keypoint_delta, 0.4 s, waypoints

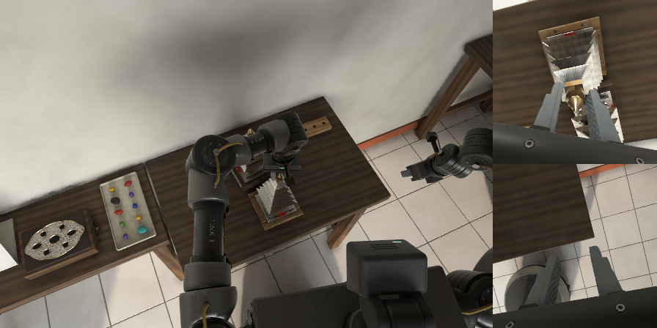R 507 1043 530, -13 93 33, 93 0 36, 36. L 90 1072 529, -1 100 0, -100 -1 4, 29. Base. Camera 2095, -1 88 47, 100 2 0

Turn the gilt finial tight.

R500500500 L500499500529500499471500501 B500500500
